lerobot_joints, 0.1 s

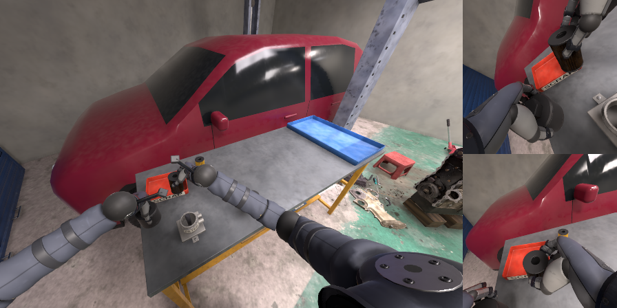R joints 38 13 -43 96 13 -64 86, 632 21 170, 25 66 -71, 93 -36 -1, 46, tips 16 17 124, 20 80 125, 3 78 126, -13 70 122, -27 73 109. L joints 56 40 -71 108 30 -81 70, 558 149 109, 0 0 -100, -100 -10 0, 69, tips 16 -6 125, 21 -90 125, 4 -90 125, -13 -84 122, -28 -85 109. Torso joints 782. Base. Camera 131 -31 656, 73 -29 -62, -36 -93 0
{"right_j1.pos": 38.3, "right_j2.pos": 13.5, "right_j3.pos": -43.2, "right_j4.pos": 96.3, "right_j5.pos": 13.2, "right_j6.pos": -64.3, "right_j7.pos": 86.3, "right_grip.pos": 48, "right_thumb_x.pos": 16.0, "right_thumb_y.pos": 17.4, "right_thumb_z.pos": 124.5, "right_index_x.pos": 20.4, "right_index_y.pos": 79.8, "right_index_z.pos": 125.4, "right_middle_x.pos": 3.1, "right_middle_y.pos": 78.0, "right_middle_z.pos": 125.7, "right_ring_x.pos": -12.9, "right_ring_y.pos": 70.0, "right_ring_z.pos": 121.5, "right_little_x.pos": -27.3, "right_little_y.pos": 73.0, "right_little_z.pos": 109.3, "left_j1.pos": 56.0, "left_j2.pos": 39.6, "left_j3.pos": -70.6, "left_j4.pos": 107.9, "left_j5.pos": 29.8, "left_j6.pos": -80.9, "left_j7.pos": 69.9, "left_grip.pos": 72, "left_thumb_x.pos": 15.9, "left_thumb_y.pos": -6.2, "left_thumb_z.pos": 124.8, "left_index_x.pos": 21.4, "left_index_y.pos": -89.5, "left_index_z.pos": 125.4, "left_middle_x.pos": 4.0, "left_middle_y.pos": -90.4, "left_middle_z.pos": 125.1, "left_ring_x.pos": -13.1, "left_ring_y.pos": -83.7, "left_ring_z.pos": 121.5, "left_little_x.pos": -27.7, "left_little_y.pos": -84.5, "left_little_z.pos": 109.4, "t1.pos": 782.0, "forward.pos": 0.0, "left.pos": 0.0, "turn_left.pos": 0.0}

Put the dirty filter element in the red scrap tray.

{"right_j1.pos": 41.5, "right_j2.pos": 9.9, "right_j3.pos": -43.6, "right_j4.pos": 83.3, "right_j5.pos": 12.8, "right_j6.pos": -56.4, "right_j7.pos": 84.7, "right_grip.pos": 33, "right_thumb_x.pos": 20.5, "right_thumb_y.pos": 66.9, "right_thumb_z.pos": 102.9, "right_index_x.pos": 20.1, "right_index_y.pos": 48.3, "right_index_z.pos": 116.9, "right_middle_x.pos": 3.9, "right_middle_y.pos": 59.8, "right_middle_z.pos": 120.4, "right_ring_x.pos": -12.7, "right_ring_y.pos": 68.7, "right_ring_z.pos": 121.3, "right_little_x.pos": -27.2, "right_little_y.pos": 72.8, "right_little_z.pos": 109.3, "left_j1.pos": 56.0, "left_j2.pos": 39.6, "left_j3.pos": -70.6, "left_j4.pos": 107.9, "left_j5.pos": 29.8, "left_j6.pos": -80.9, "left_j7.pos": 69.9, "left_grip.pos": 56, "left_thumb_x.pos": 19.0, "left_thumb_y.pos": -59.2, "left_thumb_z.pos": 109.8, "left_index_x.pos": 20.3, "left_index_y.pos": -56.1, "left_index_z.pos": 120.4, "left_middle_x.pos": 4.9, "left_middle_y.pos": -70.4, "left_middle_z.pos": 122.1, "left_ring_x.pos": -12.4, "left_ring_y.pos": -77.2, "left_ring_z.pos": 120.7, "left_little_x.pos": -27.7, "left_little_y.pos": -84.6, "left_little_z.pos": 109.4, "t1.pos": 782.7, "forward.pos": 0.0, "left.pos": 0.0, "turn_left.pos": 0.0}
